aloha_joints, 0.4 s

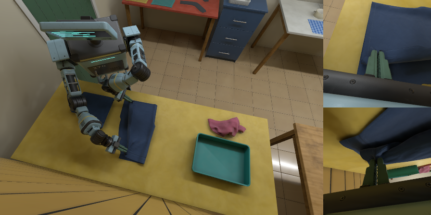R joints 87 2 -36 42 58 -57 -40, 746 -27 54, 43 58 -69, -81 58 -2, 4. L joints 127 -2 -122 118 81 -102 -4, 376 100 63, 39 59 -71, 84 -55 0, 3. Torso joints 407. Base. Camera 1043 105 1126, -44 18 -88, 33 94 3
[2.212, -0.038, -2.130, 2.056, 1.411, -1.774, -0.065, 0.03, 1.515, 0.036, -0.628, 0.738, 1.021, -0.999, -0.693, 0.04, 0.407, 0.000, 0.000, 0.000]

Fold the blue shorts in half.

[2.158, -0.126, -2.138, 1.999, 1.419, -1.800, -0.018, 0.00, 1.489, 0.059, -0.609, 0.754, 1.060, -1.014, -0.751, 0.00, 0.407, 0.000, 0.000, 0.000]
